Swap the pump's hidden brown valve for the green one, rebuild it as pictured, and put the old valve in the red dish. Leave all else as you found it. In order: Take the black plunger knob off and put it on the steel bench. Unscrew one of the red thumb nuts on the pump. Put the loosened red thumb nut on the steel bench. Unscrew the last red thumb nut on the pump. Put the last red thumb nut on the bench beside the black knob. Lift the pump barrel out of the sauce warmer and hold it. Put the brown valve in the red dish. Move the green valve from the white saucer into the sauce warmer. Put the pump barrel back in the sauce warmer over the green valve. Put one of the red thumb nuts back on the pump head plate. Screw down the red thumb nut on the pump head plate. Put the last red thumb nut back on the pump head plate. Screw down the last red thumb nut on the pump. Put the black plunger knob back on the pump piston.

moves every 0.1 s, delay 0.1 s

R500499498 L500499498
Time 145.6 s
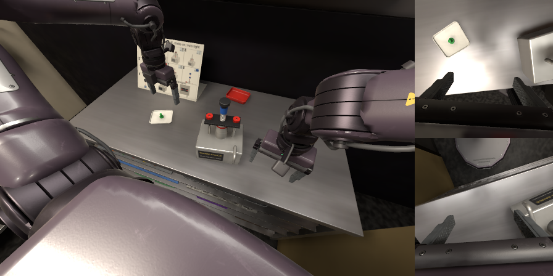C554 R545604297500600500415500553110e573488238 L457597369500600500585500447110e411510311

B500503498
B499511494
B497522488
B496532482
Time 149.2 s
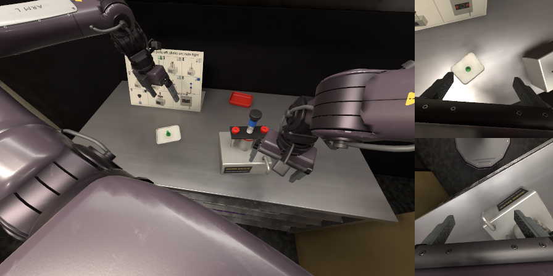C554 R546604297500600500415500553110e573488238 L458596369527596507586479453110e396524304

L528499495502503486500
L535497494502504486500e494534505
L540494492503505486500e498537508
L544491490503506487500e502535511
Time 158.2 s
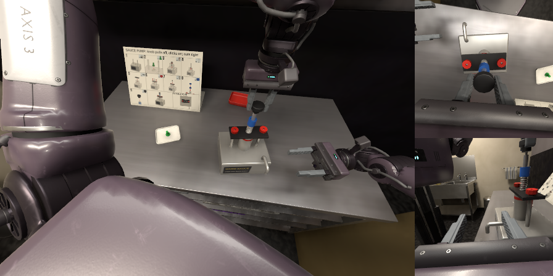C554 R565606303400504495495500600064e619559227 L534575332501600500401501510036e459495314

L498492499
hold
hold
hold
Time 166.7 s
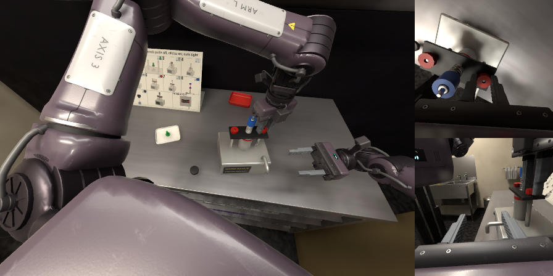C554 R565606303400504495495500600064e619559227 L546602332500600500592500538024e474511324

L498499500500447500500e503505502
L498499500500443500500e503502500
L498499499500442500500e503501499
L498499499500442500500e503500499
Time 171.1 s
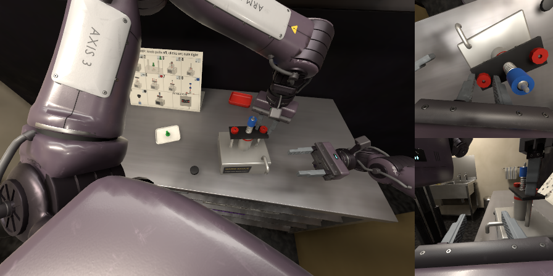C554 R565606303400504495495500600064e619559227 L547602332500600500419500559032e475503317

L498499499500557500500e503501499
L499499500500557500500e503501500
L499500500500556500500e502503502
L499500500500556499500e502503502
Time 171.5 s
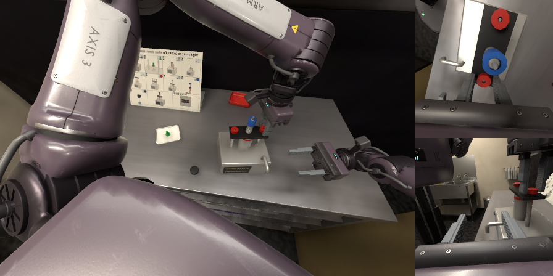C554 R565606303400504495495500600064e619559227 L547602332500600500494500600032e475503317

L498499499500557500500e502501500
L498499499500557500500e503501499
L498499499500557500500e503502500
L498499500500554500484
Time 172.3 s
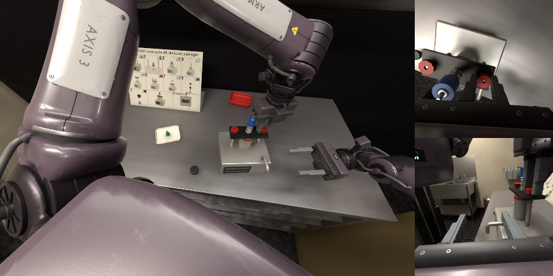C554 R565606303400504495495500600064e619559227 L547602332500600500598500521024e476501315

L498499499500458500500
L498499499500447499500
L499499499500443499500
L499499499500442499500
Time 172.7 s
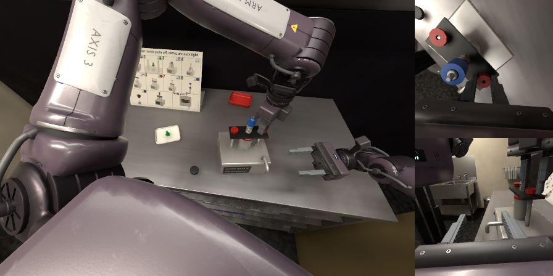C554 R565606303400504495495500600064e619559227 L546601332500600500564500577024e475505319

L499499499500441499500
L499499499500442500500
L499499499500442500500
L499499500500442499500e501506504
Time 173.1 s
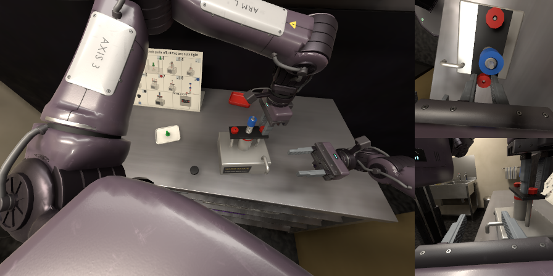C554 R565606303400504495495500600064e619559227 L547601332500600500479500598024e474511324

L499499500500442499500e502501500
L499499500501442500500e502501499
L499499500500442500500e503501500
L498499500500442500500e502501500
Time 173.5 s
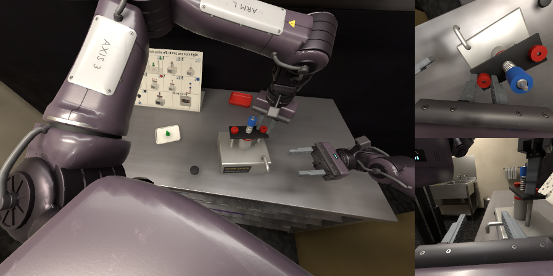C554 R565606303400504495495500600064e619559227 L547601332500600500411500545024e474513325

L498499500500441500500e503500499
L498499500501441500500e503502500
L498499500501442500500e503500499
L498499500500442500500e503501500
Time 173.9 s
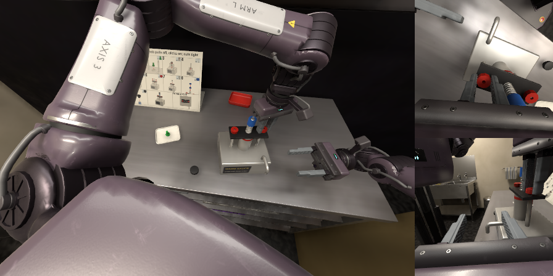C554 R565606303400504495495500600064e619559227 L546601332500600500409500458024e473513326

L498499500500442500500e503502500
L498499500500442500500e503500499
L498499500500442500500e502502500
L498499500500441500500e502501500
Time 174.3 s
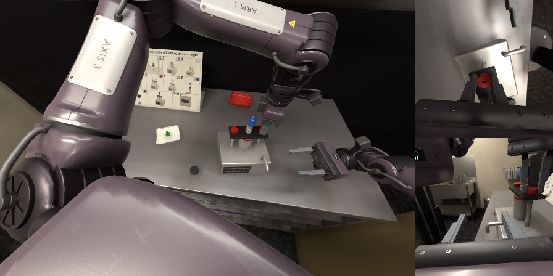C554 R565606303400504495495500600064e619559227 L547601332500600500476500403024e473513325

L498499500500441500500e502501500
L498499499500443500500e502500499
L498499499500450500500
L498499499500459500500
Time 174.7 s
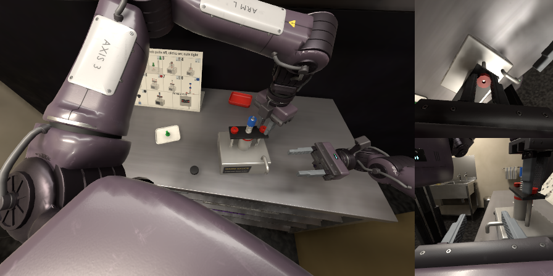C554 R565606303400504495495500600064e619559227 L547601332500600500559500419024e473513325

L498499499500476500500e502504502
hold
hold
L498499499500500500500
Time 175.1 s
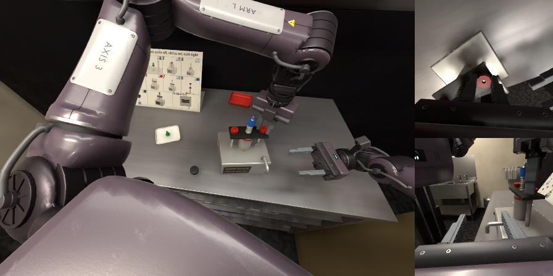C554 R565606303400504495495500600064e619559227 L547601332500600500580500440024e473514326

L498499499500500500510
L498499499500502500508
L498499499500508500500
L498499499500527500500
L498499500500546500500e504491493
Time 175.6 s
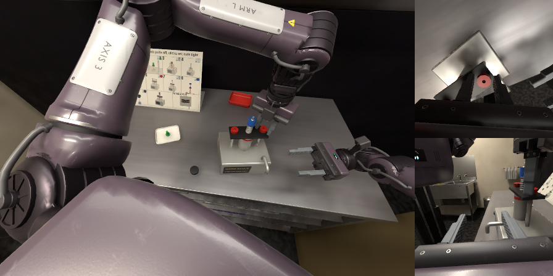C554 R565606303400504495495500600064e619559227 L547601332500600500573500432034e473514326

L499499500500555500500
L499499499500557500500e504488490
L498500499500557500500
L498500499500557500500
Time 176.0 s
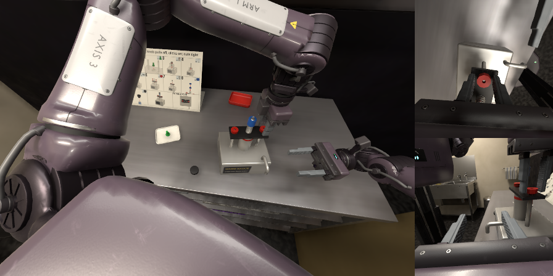C554 R565606303400504495495500600064e619559227 L547601332500600500498500400032e474509323

L498499499500557499500e505488488
L498499500500556499500
L498499500500556500500e504495494
L499499499500557500500e504502500
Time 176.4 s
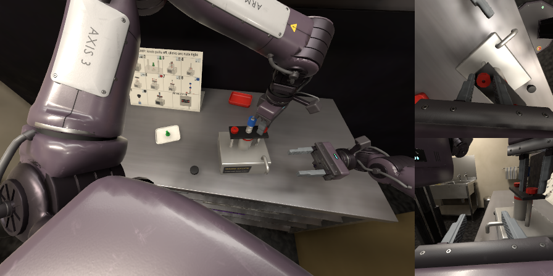C554 R565606303400504495495500600064e619559227 L546601332500600500422500437032e475503318

L499500500500557500500e503502501
L498500500500556500500e503500500
L498499500500557500500e502501500
L498499499500557499500e502502501
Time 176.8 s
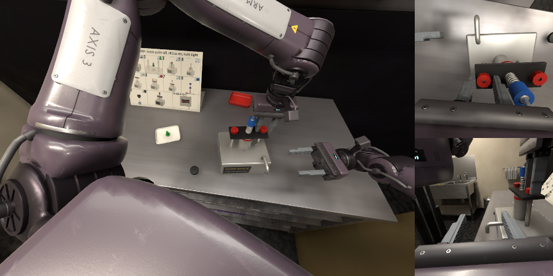C554 R565606303400504495495500600064e619559227 L546601332499600500402499520032e475503317

L499499499500557499500e502501500
L499499500500557500500e503501499
L498500500500557500500e503502500
L498499499500556500500e502501500
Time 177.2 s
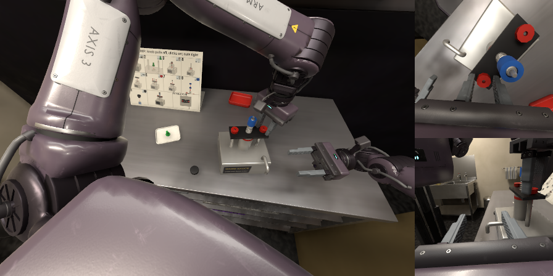C554 R565606303400504495495500600064e619559227 L547601332500600500453500588032e475503317

L498499499500556500500e503500499
L499499499500557500500e503502500
L499500499500557500500e502504503
L498500500500557500500e502502501
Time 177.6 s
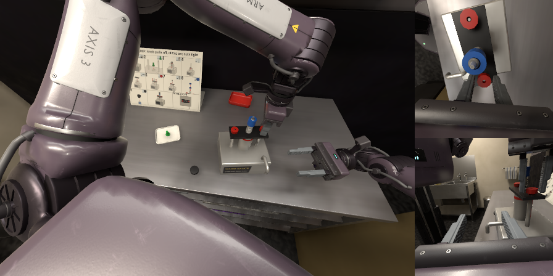C554 R565606303400504495495500600064e619559227 L547601332500600500537500593032e475503317

L498499500500557500500e502500499
L499499499500555500484
L499499499500544500500
L498499499500528500500
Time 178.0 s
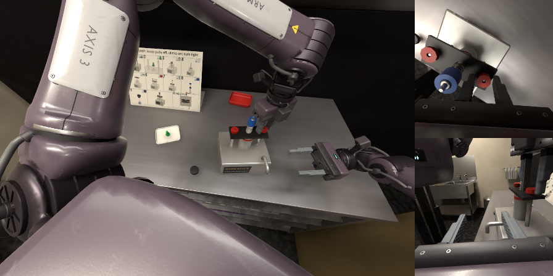C554 R565606303400504495495500600064e619559227 L547601332500600500594500534032e475502316

L498499500500503500500
L498499500500478500500
L498499500500458499500
L498499500500446499500
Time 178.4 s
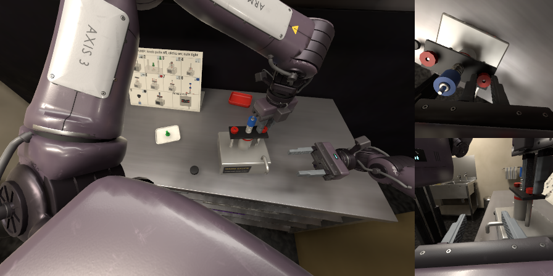C554 R565606303400504495495500600064e619559227 L546601332500600501591500543025e475501316

L498499500500442500500
L498499499500442500500
L498499499500442499500
L498499499500442499500
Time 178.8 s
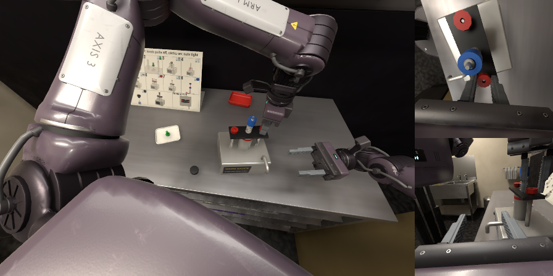C554 R565606303400504495495500600064e619559227 L546601332500600500525500597025e474507321

L498499499500442500500e502512508
L498499499500442500500e502509505
L498499499500442500500e502505502
L498499499500442500500e502501500
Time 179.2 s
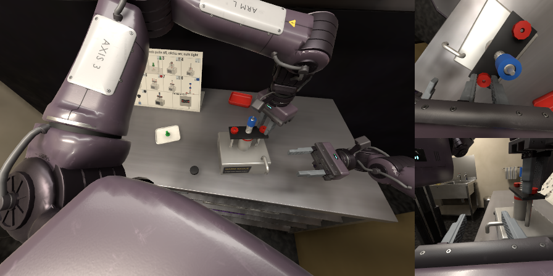C554 R565606303400504495495500600064e619559227 L546601332500600500440500580025e473512325

L498499499500442500500e502501500
L498499499500441500500e502500499
L498499499500441500500e502502500
L498499499500442500500e502502500
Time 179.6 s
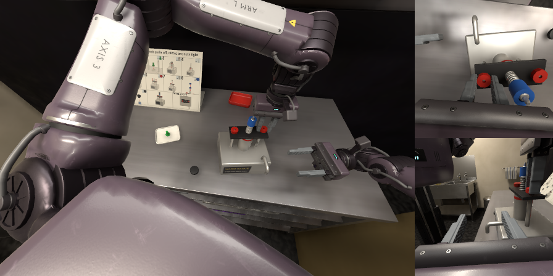C554 R565606303400504495495500600064e619559227 L546601332500600500400500502025e473512325

L498499499500442500500e502501500
L498499499500442500500e502501500
L498499499500442500500e503500499
L498499499500442500500e503502501
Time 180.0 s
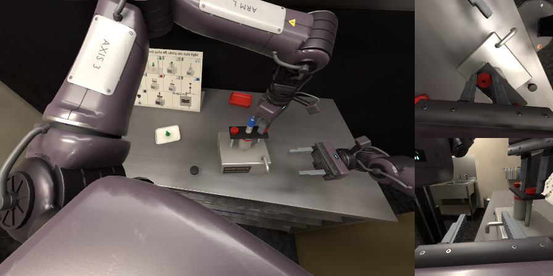C554 R565606303400504495495500600064e619559227 L546601332500600500435500424025e473512325

L498499499500441500500e503501500
L498499499500441500500e503502500
L498499499500442500500e503502500
L498499499500443500500e503503501
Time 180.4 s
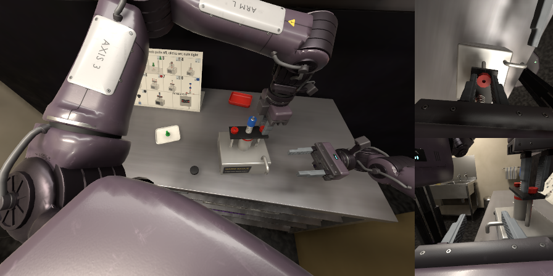C554 R565606303400504495495500600064e619559227 L546601332500600500520500402025e473513325

L498499499500449500500e504501499
L498499500500458500500
L498499500500475500500
hold
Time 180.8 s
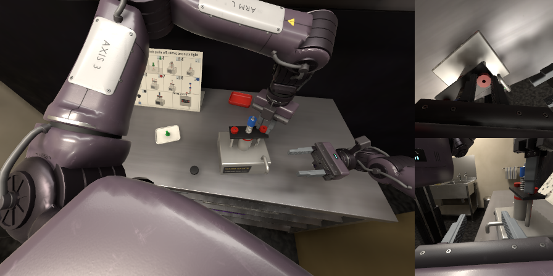C554 R565606303400504495495500600064e619559227 L546601332500600500578500438025e473513326

hold
hold
L498499500500502500510
L498499500500507500507
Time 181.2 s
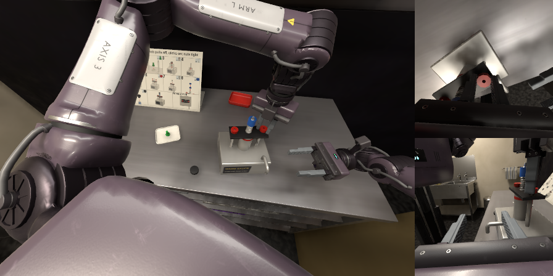C554 R565606303400504495495500600064e619559227 L546601332500600500580500440025e473514326

L498499500501527500500e504492494
L498499500501547500500
L498499499500556500500
L499500499500557500500e506488489
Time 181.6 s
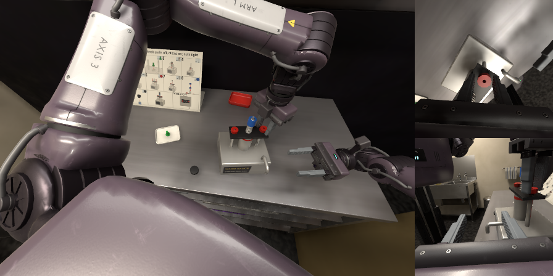C554 R565606303400504495495500600064e619559227 L546601332500600500541500409032e473511325

L499500499500557500500
L498499499500557500500
L498499499500557500500e506488488
L499499500501557500500e505492492
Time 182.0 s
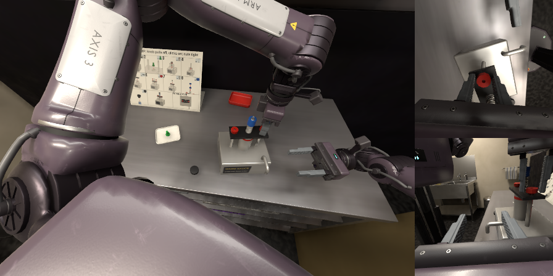C554 R565606303400504495495500600064e619559227 L546601332500600500456500410032e474506320

L499499499500556500500e504499498
L498500499500556500500e503501499
L498500500500557500500e502501500
L498499500500557500500e502502501
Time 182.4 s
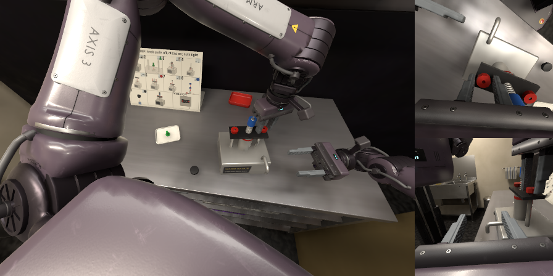C554 R565606303400504495495500600064e619559227 L546601332500600500403500476032e475503318

L499499500500557499500e502501499
L498500499500557500500e502501499
L498499499500557500500e503502501
L499499500500557500500e503501500
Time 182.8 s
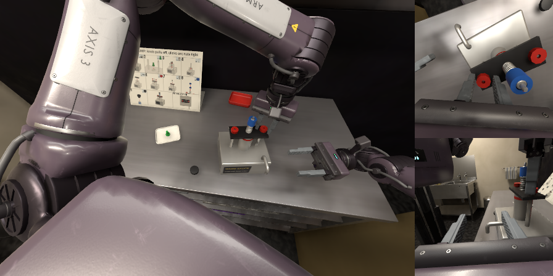C554 R565606303400504495495500600064e619559227 L546601332500600500420500560032e475503317

L499499500500556500500e503500499
L499499499500556500500e502502500
L498500499500557500500e502502501
L498500500500557500500e502502501
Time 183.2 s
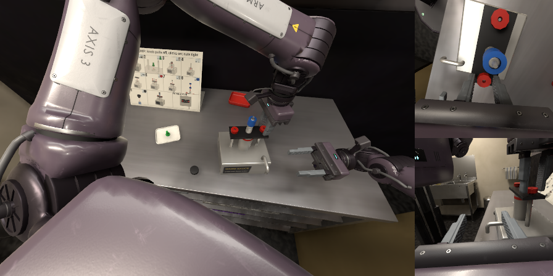C554 R565606303400504495495500600064e619559227 L547601332500600500494500600032e475503317

L498499500500557500500e502501500
L498499499500557500500e502502501
L499499499500557500500e503502501
L499500500500555500484e504501499
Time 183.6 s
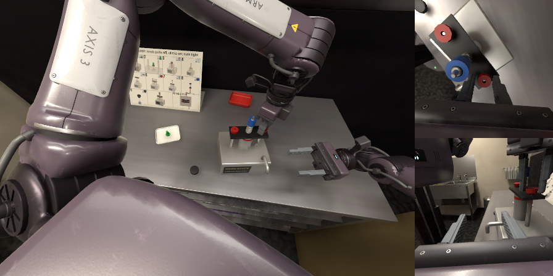C554 R565606303400504495495500600064e619559227 L546601332500600501573500568032e475503317

L498500500500544500500
L498499499500528500500
L498499499500503500500
L498500499500478500500
